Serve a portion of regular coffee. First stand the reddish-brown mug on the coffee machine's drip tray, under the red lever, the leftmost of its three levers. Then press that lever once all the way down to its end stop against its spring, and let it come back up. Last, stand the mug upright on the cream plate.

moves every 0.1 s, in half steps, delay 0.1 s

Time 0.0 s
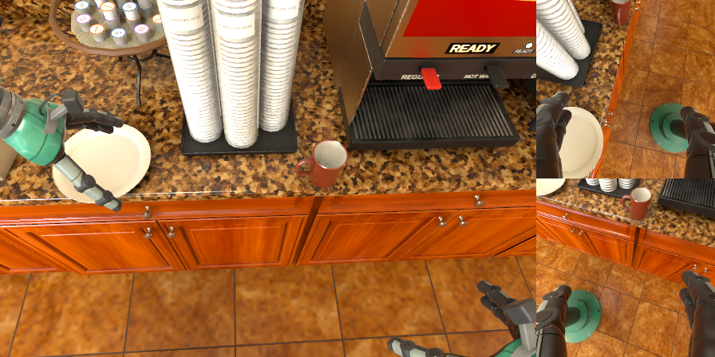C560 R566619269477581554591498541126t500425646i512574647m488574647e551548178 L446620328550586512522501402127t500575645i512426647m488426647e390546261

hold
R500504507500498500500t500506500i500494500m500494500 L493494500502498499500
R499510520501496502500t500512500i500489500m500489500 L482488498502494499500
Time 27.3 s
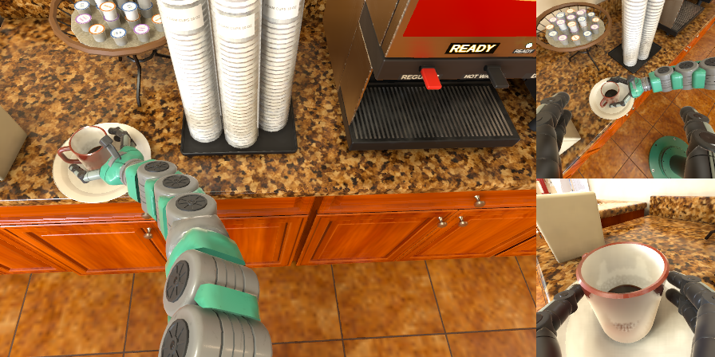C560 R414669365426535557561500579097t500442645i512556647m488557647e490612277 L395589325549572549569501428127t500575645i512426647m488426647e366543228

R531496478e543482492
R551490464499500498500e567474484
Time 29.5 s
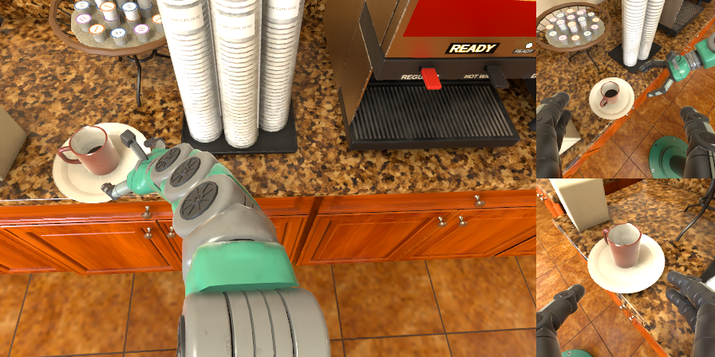C560 R444648343439564547561500579097t500442645i512557647m488557647e503570258 L395589325549572549569501428127t500575645i512426647m488426647e366543228

hold
hold
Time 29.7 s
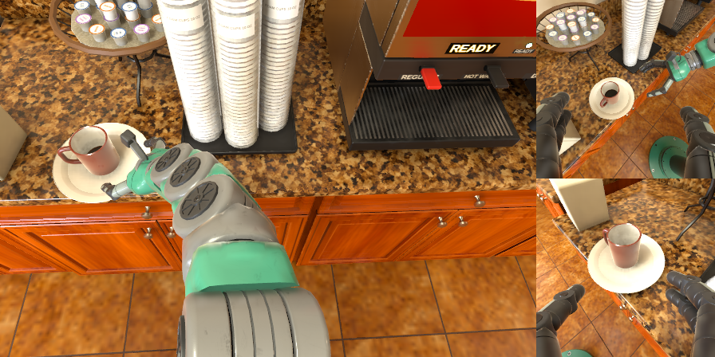C560 R444648343439564547561500579097t500442645i512557647m488557647e503570258 L395589325549572549569501428127t500575645i512426647m488426647e366543228

hold
hold
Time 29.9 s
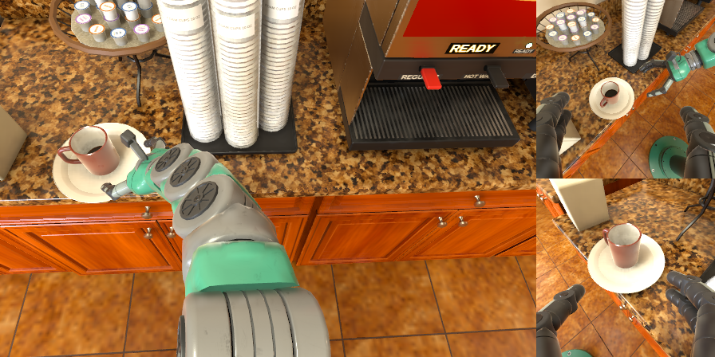C560 R444648343439564547561500579097t500442645i512557647m488557647e503570258 L395589325549572549569501428127t500575645i512426647m488426647e366543228

hold
hold
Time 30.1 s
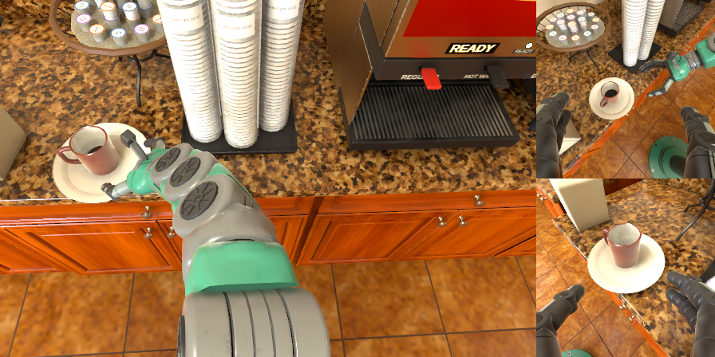C560 R444648343439564547561500579097t500442645i512557647m488557647e503570258 L395589325549572549569501428127t500575645i512426647m488426647e366543228

done
